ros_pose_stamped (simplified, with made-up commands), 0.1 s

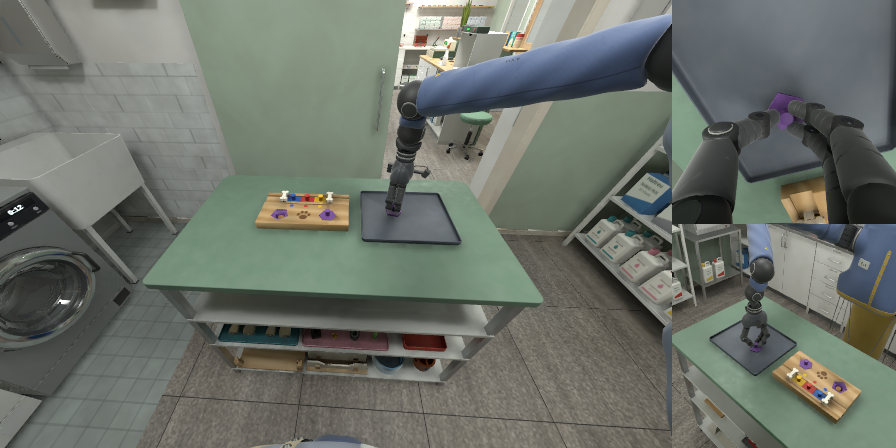R 836 -177 41, 0 1 -100, -93 37 0, 9, tips 0 -16 177, 15 14 178, -15 16 178. Base. Camera 141 0 556, 74 4 -67, 6 -100 0
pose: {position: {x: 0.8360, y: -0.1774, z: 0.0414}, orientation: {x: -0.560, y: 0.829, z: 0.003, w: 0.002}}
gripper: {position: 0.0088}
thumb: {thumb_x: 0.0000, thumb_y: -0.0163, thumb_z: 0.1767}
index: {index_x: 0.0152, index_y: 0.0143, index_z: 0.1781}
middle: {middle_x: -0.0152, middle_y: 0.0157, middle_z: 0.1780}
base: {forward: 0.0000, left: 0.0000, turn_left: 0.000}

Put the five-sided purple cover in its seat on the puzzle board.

pose: {position: {x: 0.8362, y: -0.1775, z: 0.0412}, orientation: {x: -0.560, y: 0.829, z: 0.003, w: 0.002}}
gripper: {position: 0.0000}
thumb: {thumb_x: 0.0000, thumb_y: -0.0100, thumb_z: 0.1742}
index: {index_x: 0.0152, index_y: 0.0104, index_z: 0.1767}
middle: {middle_x: -0.0152, middle_y: 0.0122, middle_z: 0.1766}
